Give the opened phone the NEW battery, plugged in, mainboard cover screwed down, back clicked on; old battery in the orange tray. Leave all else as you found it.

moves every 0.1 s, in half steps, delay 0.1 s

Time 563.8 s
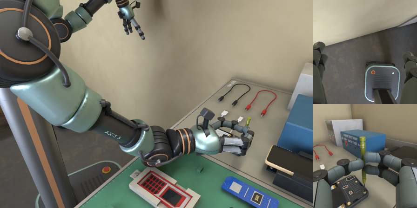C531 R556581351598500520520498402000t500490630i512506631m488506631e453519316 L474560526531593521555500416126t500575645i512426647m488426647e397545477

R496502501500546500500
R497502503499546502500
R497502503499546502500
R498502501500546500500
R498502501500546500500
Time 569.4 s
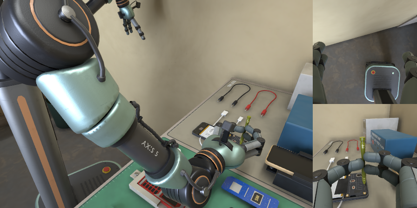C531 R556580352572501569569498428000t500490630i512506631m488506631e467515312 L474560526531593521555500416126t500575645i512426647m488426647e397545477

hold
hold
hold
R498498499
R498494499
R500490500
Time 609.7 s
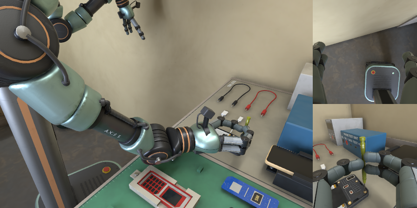C531 R556581352598502520520498402000t500490630i512506631m488506631e453519316 L474560526531593521555500416126t500575645i512426647m488426647e397545477

R496504501500548500500
R496504501500548500500
R496504501499546502500
R498504501499546502500
R498504501499548502500
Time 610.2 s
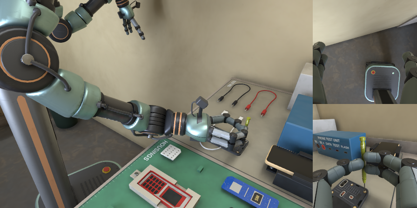C531 R556581351598502480480498402000t500490630i512506631m488506631e446529329 L474560526531593521555500416126t500575645i512426647m488426647e397545477

R498504501500548500500
R498504501502546501500
R497504503501548502500
R498502501501548502500
R499502502499548502500
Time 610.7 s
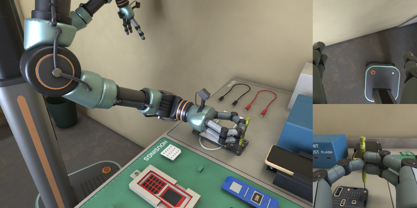C531 R555581351582502442442498418000t500490630i512506631m488506632e448539346 L474560526531593521555500416126t500575645i512426647m488426647e397545477

R499502502500546500500
R499502502500544500500
R498498499502528501500
R499494498502512501500
R499490498
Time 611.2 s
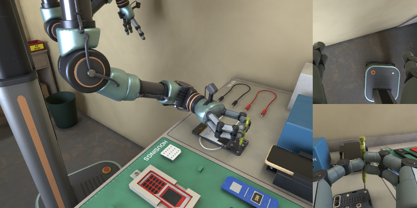C531 R555581351559502419419498441000t500490630i512506631m488506632e459544361 L474560526531593521555500416126t500575645i512426647m488426647e397545477

R499486498
R496488499500496500500
R496494499500492500500
R498496499500488500500
R498498499500486500500
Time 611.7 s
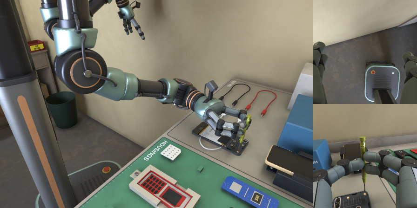C531 R555579351562503421421498438000t500490630i512506631m488506631e458543359 L474560526531593521555500416126t500575645i512426647m488426647e397545477

R499498498500484500500
R499498498500484500500
R498498499500486500500
R498500499500488500500
R498502499500490500500
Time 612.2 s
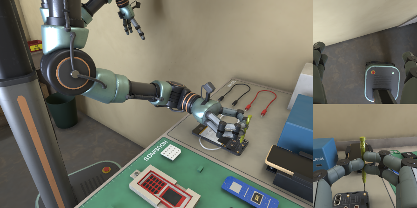C531 R555579351571503430430498429000t500490630i512506631m488506631e453542354 L474560526531593521555500416126t500575645i512426647m488426647e397545477

hold
hold
R498498499501498498500
hold
hold
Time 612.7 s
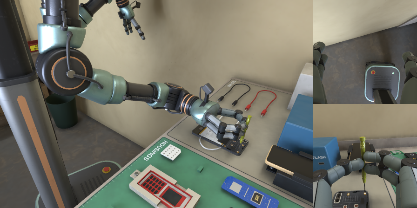C531 R555579351574503433433498426000t500490630i512506631m488506631e452541353 L474560526531593521555500416126t500575645i512426647m488426647e397545477

R503496503498472499500
R511496507498438499500
R510496509498412499500
R511496511500400500500
R511498511499404502500
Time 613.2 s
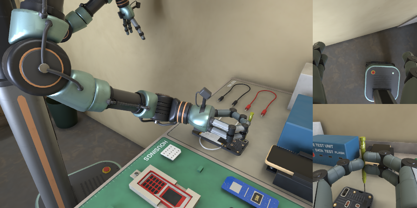C531 R558578353596501473473498404000t500490630i512506631m488506631e447534338 L474560526531593521555500416126t500575645i512426647m488426647e397545477

R513500512499414502500
R513500512499420502500
R513500512500426500500
R509498511500434500500
R504500507501460502500
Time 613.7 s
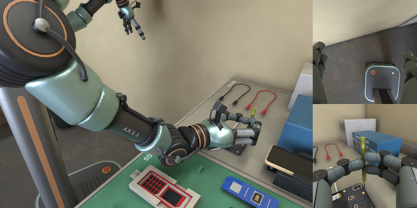C531 R562579358590502544544497410000t500490630i512506631m488506631e459517314 L474560526531593521555500416126t500575645i512426647m488426647e397545477

R499502504
R496502501500498500500
R496498501
hold
hold
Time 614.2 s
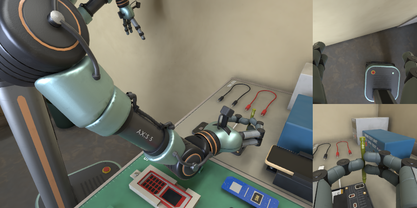C531 R562579359584503555555498416000t500490630i512506631m488506631e464516313 L474560526531593521555500416126t500575645i512426647m488426647e397545477

R498500499
R498502501
R498504501
R499504502
R500502500
R498502499
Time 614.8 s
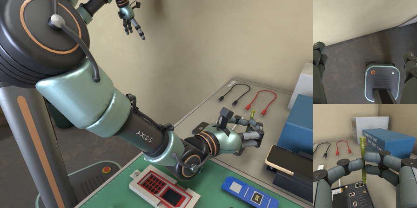C531 R562580359584503555555498416000t500490630i512506631m488506631e464517314 L474560526531593521555500416126t500575645i512426647m488426647e397545477

hold
hold
R498500499
hold
R498500499500502500500
R496502501500518500500
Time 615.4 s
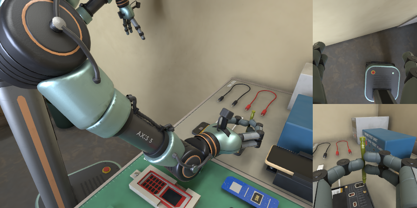C531 R562581359584503555555498416000t500490630i512506631m488506631e464518314 L474560526531593521555500416126t500575645i512426647m488426647e397545477

R494502500500536500500
R494502500500546500500
R496502501500546500500i500483487m500481481
R495502503500546500500
R495502503499548502500
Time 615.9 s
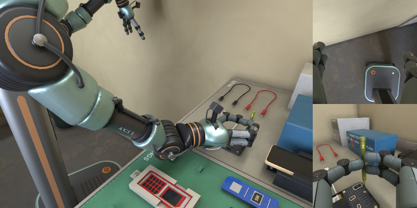C531 R562581358597502525525498403000t500490630i512506631m488506631e456522318 L474560526531593521555500416126t500575645i512426647m488426647e397545477

R496502501499548502500
R498502501500548500500
R497502503500548500500
R497502503499548502500
R497502503501548502500
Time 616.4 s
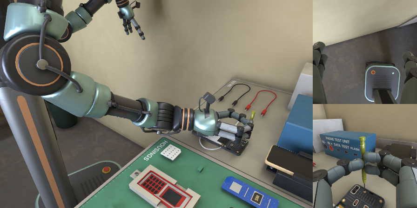C531 R561581358599502483484498401000t500490630i512506631m488506631e449532332 L474560526531593521555500416126t500575645i512426647m488426647e397545477

R498502501502546501500
R498502501500548500500
R497500503499548502500
R499500504501548502500
R499500502502548501500
